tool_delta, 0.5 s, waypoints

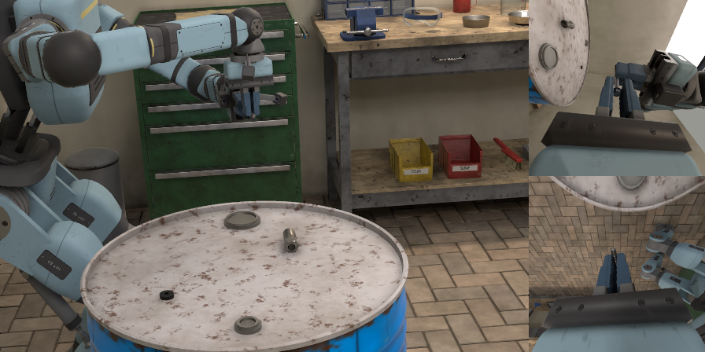R -55 476 1701, 1 100 -5, -98 0 -22, 6. L -66 485 1754, 22 0 -98, 0 -100 0, 14. Camera 1559, -2 35 94, 100 6 0

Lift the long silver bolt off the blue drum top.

R503501491500500500518 L500500500500500500487
